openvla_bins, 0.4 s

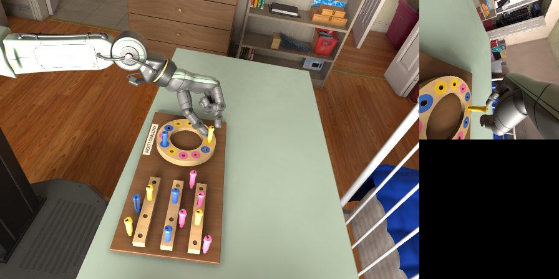R 3 -37 739, 37 90 23, 78 -44 45, 13, tips 20 34 148, 21 77 150, 8 53 81, -14 49 73. Camera 582, 13 -70 -70

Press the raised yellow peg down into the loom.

120 119 115 159 100 159 24 128 129 128 128 128 128 128 128 131 128 128 131
